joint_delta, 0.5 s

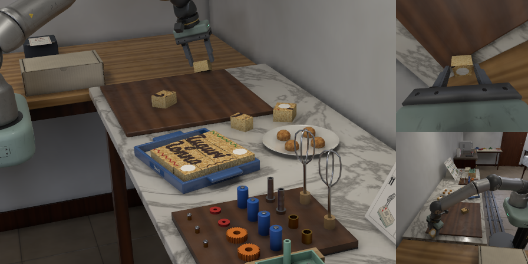R joints -39 66 -19 48 9 57 -31, 701 357 849, 25 -4 -97, -82 52 -23, 58. Torso joints 488. Base. Camera 112 -1574 1441, 26 89 -38, 95 -30 -5

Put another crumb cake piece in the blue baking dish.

R503510502498500492500500 B500500500
